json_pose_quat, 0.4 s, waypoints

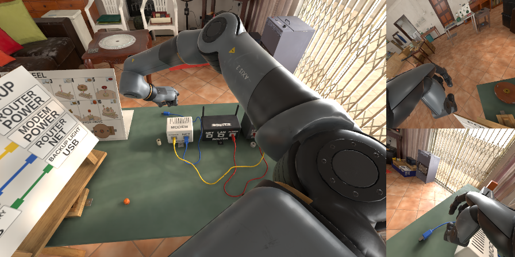R 644 -283 107, 22 -18 -96, -25 -96 12, 8, tips 17 29 107, 26 64 109, 6 43 75, -13 40 67. L 459 403 500, 9 -5 -99, -18 -98 3, 7, tips 17 -30 107, 25 -62 109, 6 -44 75, -13 -40 67. Base. Head -35 50. Camera 113 -44 612, 53 -37 -77, -57 -82 0
{"right": {"position": [0.644, -0.283, 0.107], "rotation": [0.075, 0.983, -0.119, 0.122], "gripper": 0.008, "thumb": [0.017, 0.029, 0.107], "index": [0.026, 0.064, 0.109], "middle": [0.006, 0.043, 0.075], "ring": [-0.013, 0.040, 0.067]}, "left": {"position": [0.459, 0.403, 0.500], "rotation": [0.020, 0.995, -0.087, 0.048], "gripper": 0.007, "thumb": [0.017, -0.030, 0.107], "index": [0.025, -0.062, 0.109], "middle": [0.006, -0.044, 0.075], "ring": [-0.013, -0.040, 0.067]}, "base": [0.000, 0.000, 0.000], "head": [-0.612, 0.874]}

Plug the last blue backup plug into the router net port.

{"right": {"position": [0.660, -0.312, 0.058], "rotation": [0.071, 0.988, -0.005, 0.140], "thumb": [0.017, 0.028, 0.107], "index": [0.025, 0.064, 0.108]}, "left": {"thumb": [0.018, -0.029, 0.108], "ring": [-0.013, -0.040, 0.066]}, "head": [-0.611, 0.874]}
